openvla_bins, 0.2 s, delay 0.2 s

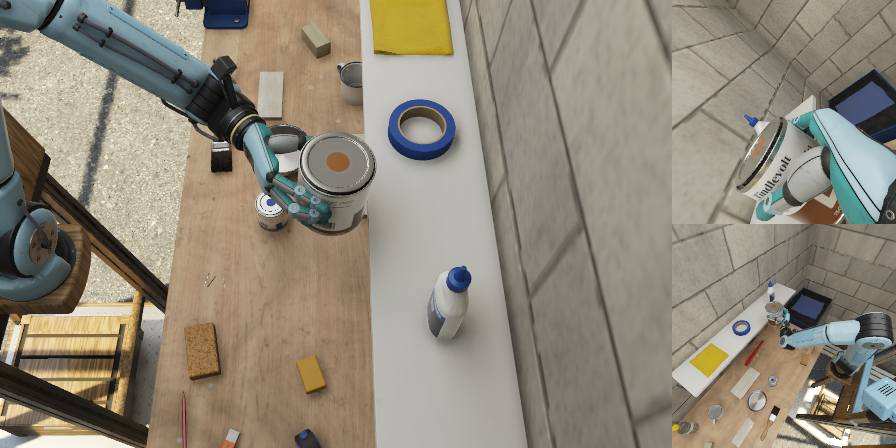R -9 -71 865, 98 18 -3, -17 85 -49, 96, tips 14 -11 123, 20 108 123, 3 104 125, -13 104 122, -28 105 101. Camera 1263, 1 -49 -87

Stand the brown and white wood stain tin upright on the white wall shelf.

163 132 132 127 128 126 232 128 128 128 127 129 127 128 127 128 128 128 128 128 128 128
